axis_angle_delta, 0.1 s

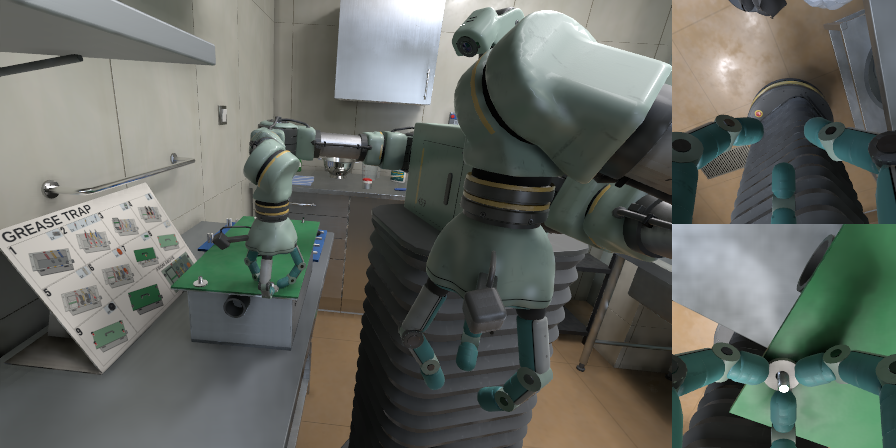R 435 30 156, -1 -4 -100, -27 -96 4, 20, tips 0 -20 132, 15 8 132, -15 8 132. L 287 409 275, 0 0 -100, 99 -17 0, 34, tips 0 25 147, 21 -13 146, -22 -13 147. Base. Camera 469 618 492, -24 -92 -32, -97 23 7

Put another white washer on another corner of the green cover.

right position: -0.1 -0.3 2.0; rotation: -0.07 0.07 -1.00 0.3; gripper: 2.7; thumb: 0.0 -0.4 0.0; index: 0.5 0.3 0.0; middle: -0.5 0.3 0.0
left position: 0.0 0.0 0.0; rotation: 0.98 -0.17 -0.03 0.1; gripper: 3.4; thumb: 0.0 0.1 0.0; index: 0.0 0.0 0.0; middle: -0.1 0.0 0.0
base: 0.0 0.0 0.0
